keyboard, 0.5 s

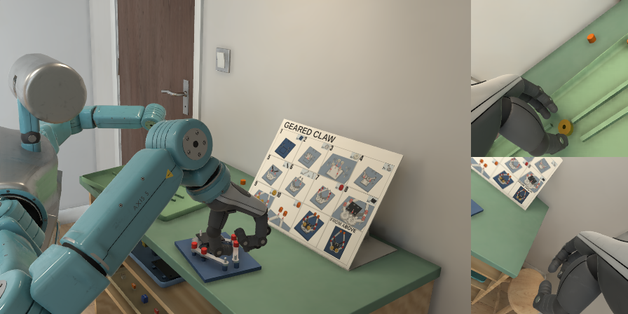R 21 367 654, 0 100 0, 90 0 44, 8, tips 18 30 107, 18 63 108, 6 43 74. L -166 529 1512, 0 100 0, -60 0 -80, 35, tips 15 -21 124, 24 -71 125, 6 -72 126. Base. Camera 574, 1 30 95, 100 -5 0

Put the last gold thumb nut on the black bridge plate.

L> d1 f24 s1 x1
